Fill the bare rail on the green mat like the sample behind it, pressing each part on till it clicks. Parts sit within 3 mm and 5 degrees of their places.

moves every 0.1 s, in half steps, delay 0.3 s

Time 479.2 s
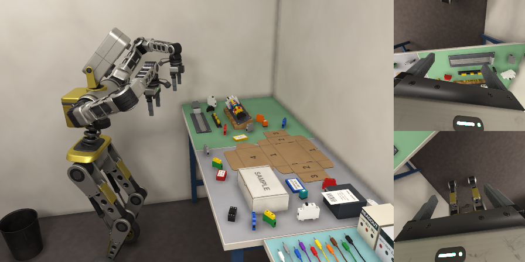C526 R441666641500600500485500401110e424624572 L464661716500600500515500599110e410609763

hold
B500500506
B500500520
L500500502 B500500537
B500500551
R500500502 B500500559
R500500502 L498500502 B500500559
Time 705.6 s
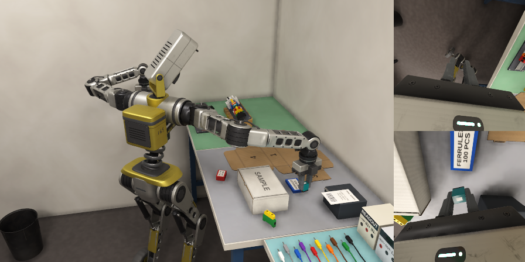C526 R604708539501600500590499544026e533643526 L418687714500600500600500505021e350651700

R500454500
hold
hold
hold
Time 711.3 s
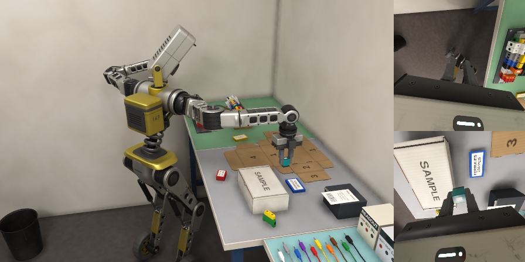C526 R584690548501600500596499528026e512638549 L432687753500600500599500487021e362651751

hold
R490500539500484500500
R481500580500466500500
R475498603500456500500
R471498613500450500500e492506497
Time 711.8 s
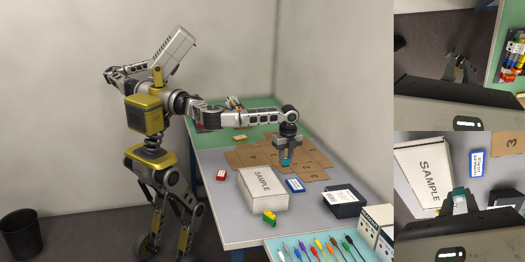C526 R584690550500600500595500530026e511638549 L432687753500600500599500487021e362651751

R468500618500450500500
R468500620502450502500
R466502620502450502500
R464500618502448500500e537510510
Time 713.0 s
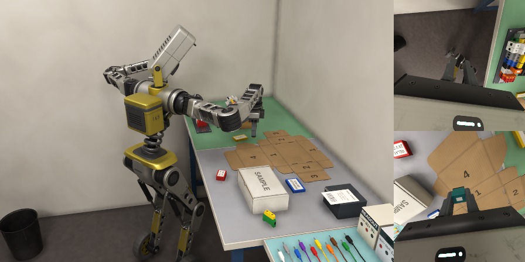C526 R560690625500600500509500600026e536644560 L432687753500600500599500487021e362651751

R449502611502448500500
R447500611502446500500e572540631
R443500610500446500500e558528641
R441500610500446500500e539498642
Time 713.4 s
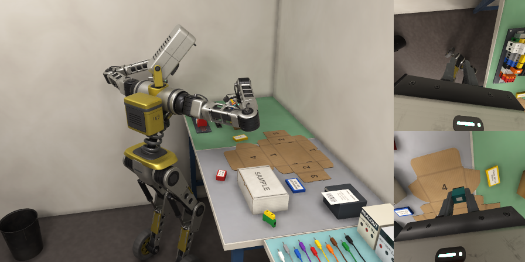C526 R550690646500600499474501597026e552652576 L432687753500600500599500487021e362651751

R439500610502446500500e523470633
R440500608502446502500e510462625
R438500605502446502500e498468625 Le498496498
R436500607502446500500e483478627
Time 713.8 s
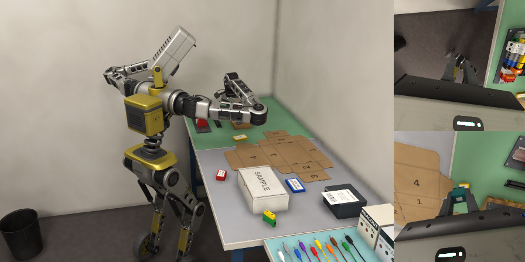C526 R537690670500600499438501578026e564657608 L432687753500600500599500487021e362651751

R434502607502448500500e472482623
R434500605502448502500e461476615
R432500602502442502500e451482610
R433504600502438500500e445494602
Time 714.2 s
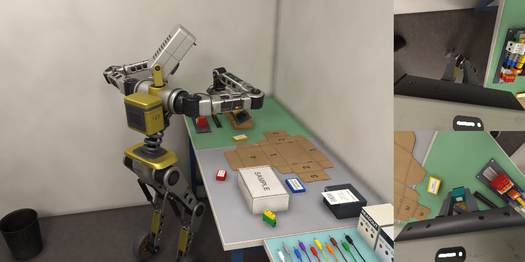C526 R520690696501600499409501541026e561649643 L432688753500600500599500487021e362651751

R436518595502444500500e440504591
R441530588502456502500
R457544562502476502500
R476554537
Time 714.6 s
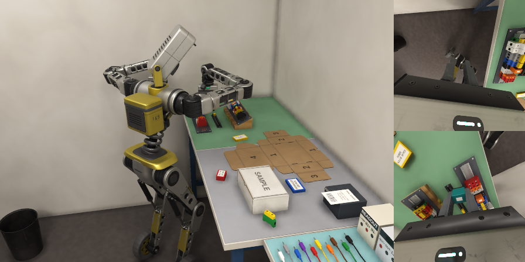C526 R507691716501600499400501504026e551647661 L432687753500600500599500487021e362651751

R491536517
R499512504
hold
hold
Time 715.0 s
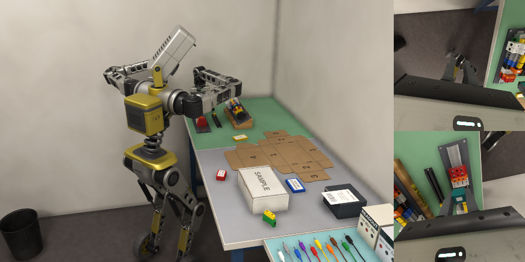C526 R497699729500600499401500483026e541650673 L432687753500600500599500487021e362651751

R500518500
R500536500502498500500
R500542500
R500538500
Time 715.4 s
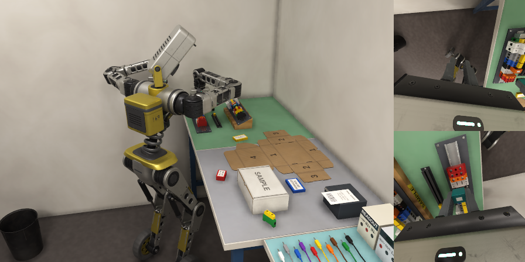C526 R497701730500600500401500483026e541651673 L432687753500600500599500487021e362651751

R500532500
R500526500
R500520500
R500516500
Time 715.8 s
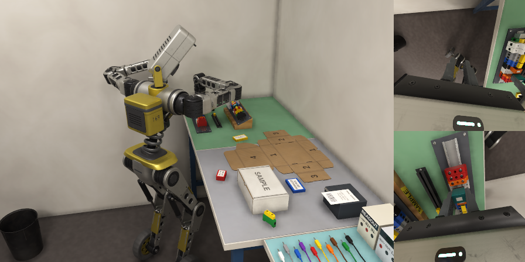C526 R496709730500600501402500483026e541656673 L432687753500600500599500487021e362651751

R500510500
hold
hold
R500512500504500501500
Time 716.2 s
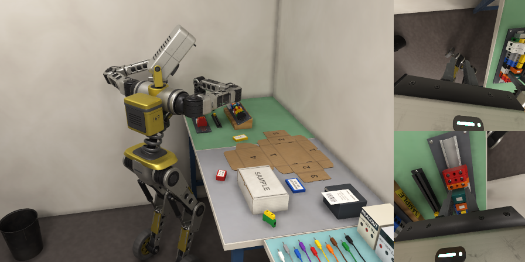C526 R496713730500600501402500483026e541658673 L432687753500600500599500487021e362651751

R500514502506500501500
R500518500496500499500
R500522498488500500500
R500528500496500499500
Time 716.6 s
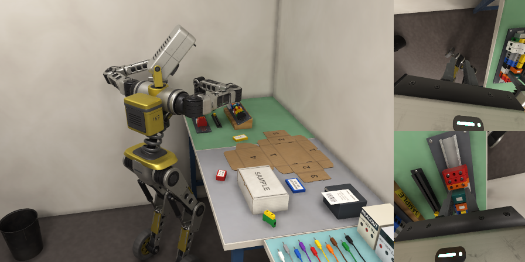C526 R496714730500600503401500483026e542658672 L432687753500600500599500487021e362651751

R500530500508500501500
R500534500502500502500
R500536498488500500500
R500538498490500496500
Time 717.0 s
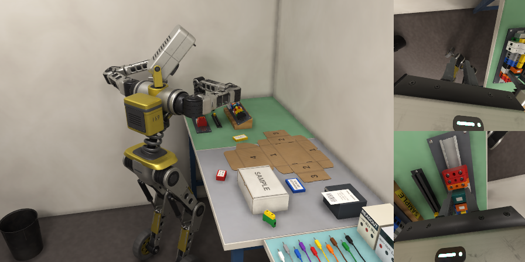C526 R496714730500600501401501483026e541658673 L432687753500600500599500487021e362651751

R502534498503500496500
R500534498504500503500
R500534500499500506500
hold
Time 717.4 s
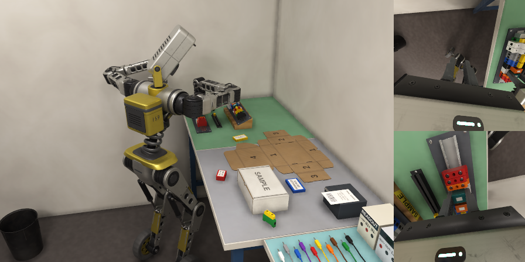C526 R496715730501600501401501483026e541658673 L432687752500600500599500487021e362651751

R500534500502500500500
hold
R500534500500500500500
hold
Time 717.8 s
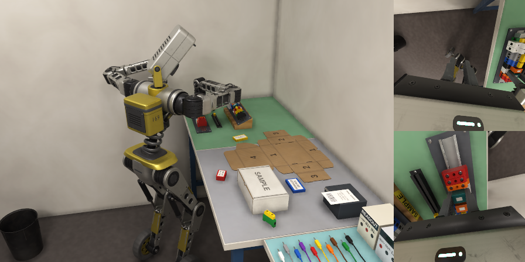C526 R496715730500600501401500483026e541659673 L432687752500600500599500487021e362651751

hold
R500516500
R500502500
R500498500
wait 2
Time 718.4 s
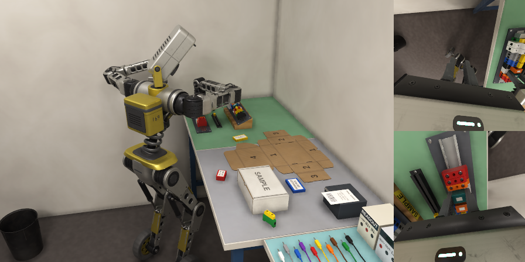C526 R496715730500600501401500483026e541659673 L432688753500600500599500487021e362651751

hold
R500498500500500500510
hold
hold
hold
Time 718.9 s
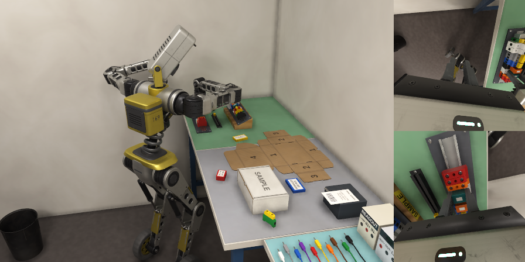C526 R496715730500600501401500483026e541658673 L432687753500600500599500487021e362651751

R500494498498500500540
R507464493498500500540
R519438483500500500511
R548446455500504500500
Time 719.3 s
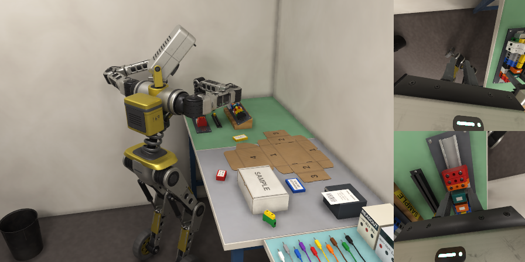C526 R496715730500600501401500483036e541658673 L432687753500600500599500487021e362651751

R575470429500510500500
R589488417500514500500
R589498413500518500500
R585500413498518502500
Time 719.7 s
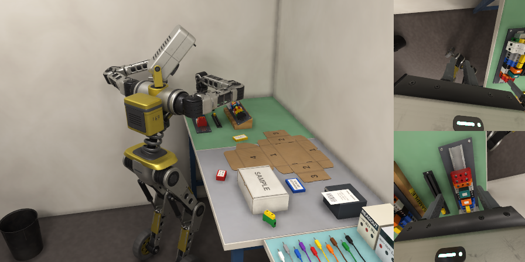C526 R504704723500600500401500485077e550653663 L432687753500600500599500487021e362651751

R584500410498516502500
R582502408498514500500
R578502406498514500500
R575502403500516500500
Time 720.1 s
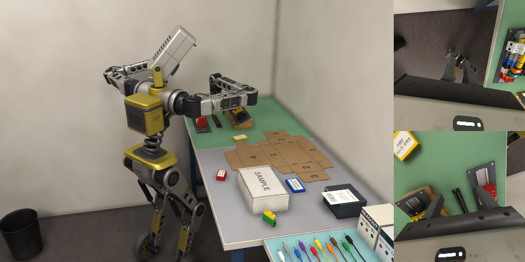C526 R524703704499600501400499498077e562653639 L432687753500600500599500487021e362651751

R570502398500516500500
R566500395498516500500
R562500395498516500500
R556500392498516500500
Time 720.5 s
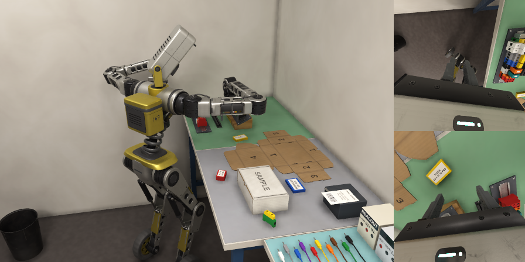C526 R540703686499600501400499508077e565654618 L432687753500600500599500487021e362651751

R555500389498514500500
R551500387500514500500
R547500386500516500500
R541500385498516500500
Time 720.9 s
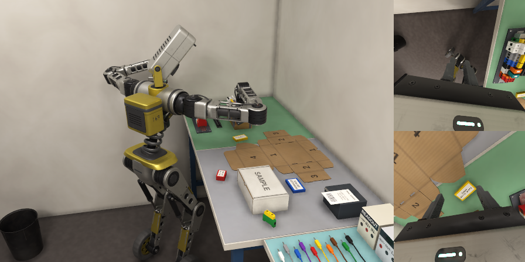C526 R556703660500600500402499522077e557653585 L432687753500600500599500487021e362651751

R537500385498514498500e428494423
R534500382498514498500e424498433
R528500379500516500500e421500440
R522502378500516500500e421496450
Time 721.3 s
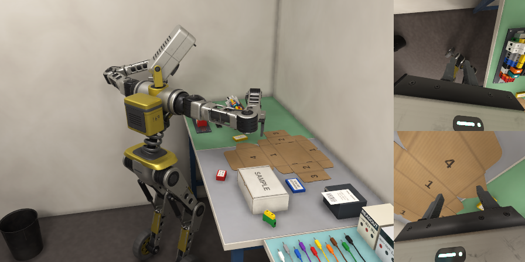C526 R565703638499600501405499532077e546651569 L432687753500600500599500487021e362651751

R518502379498516500500e424498457
R514500379498516500500e432502469
R510500378498514500500
R506500377498514500500
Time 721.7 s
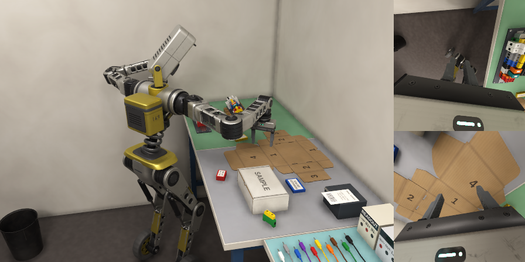C526 R573703611500600501409500542077e528651554 L432687753500600500599500487021e362651751

R504500379500516500500
R498500378500516500500e453502488
R492500377498516500500e459502491
R486500378498516500500e463504492
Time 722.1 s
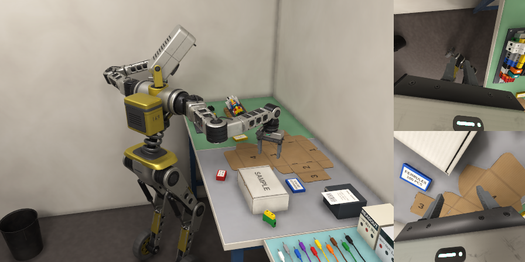C526 R576703581500600500416500554077e511650547 L432687753500600500599500487021e362651751

R481500379500514500500
R475502380500514500500
R471500382498514500500
R469498383498514500500e484500499
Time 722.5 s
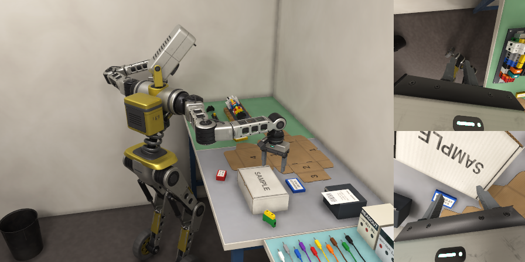C526 R575703557500600500422500563077e504651545 L432687753500600500599500487021e362651751

R465500383498516500500e494504499
R465500383498520500500e502504500
R466500387498520500500e518500501
R471506406500512500500
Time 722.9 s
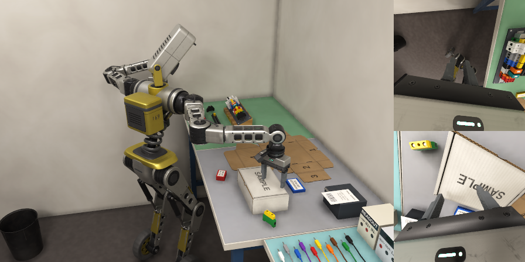C526 R568703527500600501430500572077e498651544 L432688753500600500599500487021e362652751

R479508432
R490506464
R498502488
R502500498498500502500
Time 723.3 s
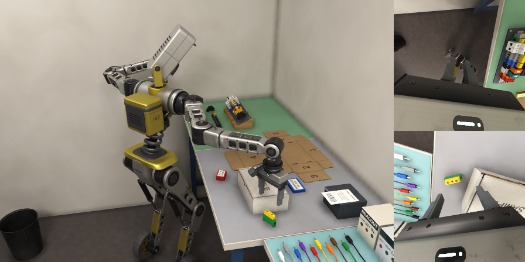C526 R562704504500600501439499579077e503651545 L432688753500600500599500487021e362651751

hold
R502504502
R502528502
R502554502
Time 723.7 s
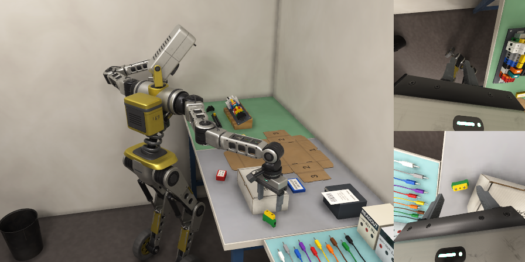C526 R561704501500600500439500579077e504651545 L432687753500600500599500487021e362651751

R502572500
R502576500
R500566502
R500550500
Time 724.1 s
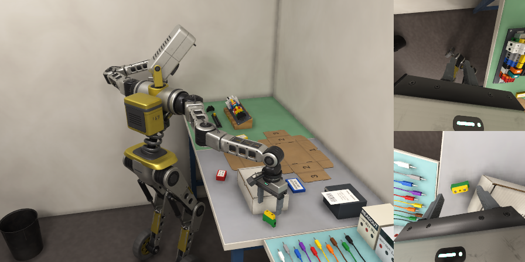C526 R561711501500600500439500579077e504654545 L432687753500600500599500487021e362651751

R500526500
R500508500
hold
R500500500500500500460
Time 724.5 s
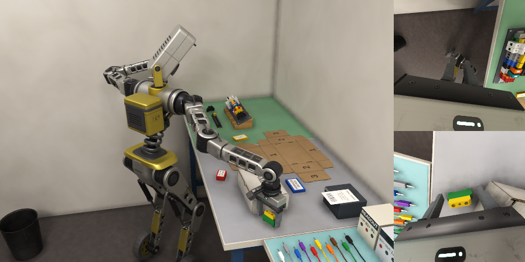C526 R561726501500600500439500579077e506661546 L432687753500600500599500487021e362651751

R500498500500500500460
R500498500500500500460
R500500500500500500490
R500500500500500500490
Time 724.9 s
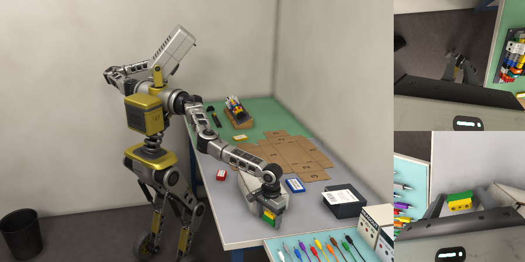C526 R561726501500600500439500579066e506661546 L432687753500600500599500487021e362651751

R500500500500500500490
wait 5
R500460500e494486497
R501418504e489468494
R505398519
R512396540500498500500
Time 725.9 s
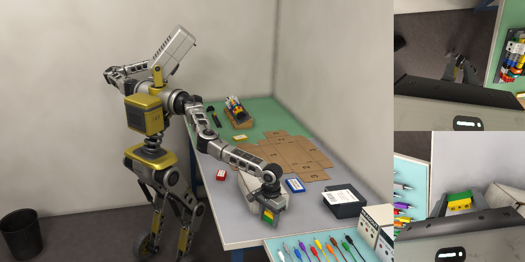C526 R561726501500600500439500579054e506661546 L432687753500600500599500487021e362651751

R521414568500492500500
R529438594500488500500
R534468611502484500500e486490500
R535490617502480500500e498502500
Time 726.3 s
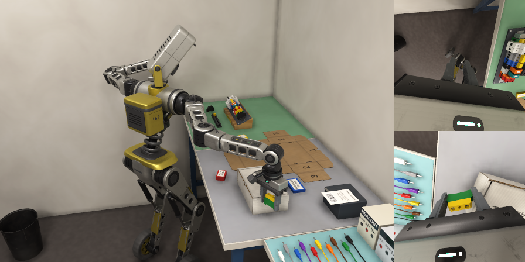C526 R563703507500600499438500578054e500649545 L432687753500600500599500487021e362651751

R535500619502480500500e506502501
R532502623502484500500e518506501
R528502622502484500500
R523502621502484500500
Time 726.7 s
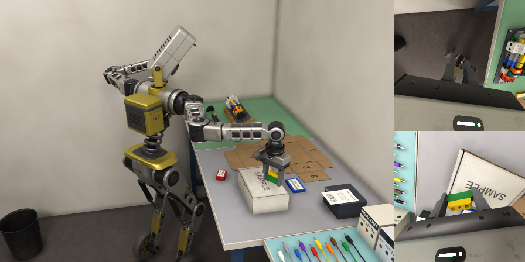C526 R569697532500600499428501570054e499648545 L432688753500600500599500487021e362652751

R514502624500484500500
R510500625500484500500e536506506
R504500624502484500500
R500500622502484500500
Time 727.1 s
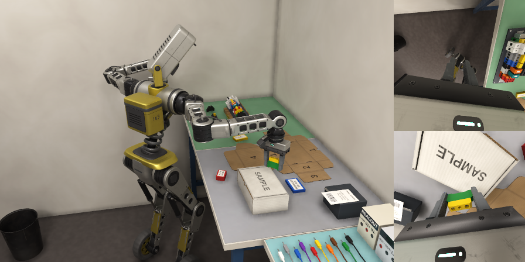C526 R574697556500600499421500562054e503648545 L432687753500600500599500487021e362651751

R494500623502484500500
R488500622502484500500e560506520
R484500621500482500500e568508528
R482500621500482500500e572506532
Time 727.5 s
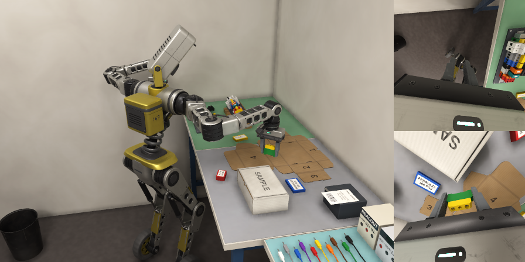C526 R574697587500600499413500550054e515648548 L432687753500600500599500487021e362651751

R476502620502484500500
R470500621502484502500
R464500618500484502500
R461500615500484500500
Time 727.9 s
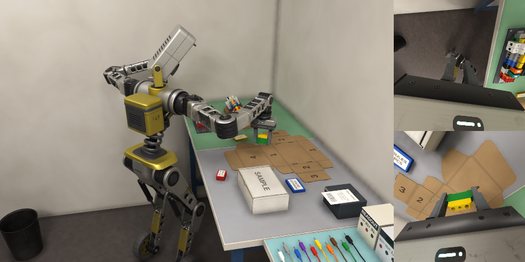C526 R569697614500600499408500538054e531649556 L432688753500600500599500487021e362651751

R455500614502484500500
R451500614502484500500
R447500611502484500500e571512601
R442500608500484500500e561508609
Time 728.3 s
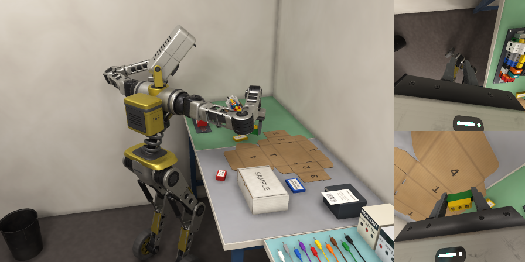C526 R560697640500600499404500526054e549652572 L432687753500600500599500487021e362651751

R436500605500484500500e551502618
R434500603502482500500e536504626
R430500602502482500500e525506630
R425500599502484500500e513504632
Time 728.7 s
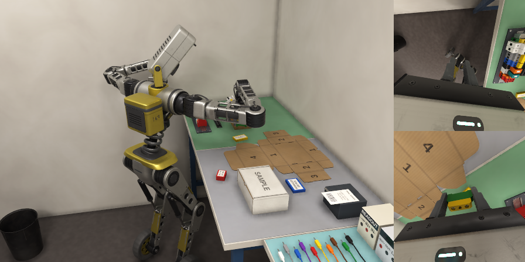C526 R547697664500600498401500514054e562654598 L432687753500600500599500487021e362651751

R420500594502486500500e501502628
R416498592502486500500
R415500587500482502500
R413504585500480502500
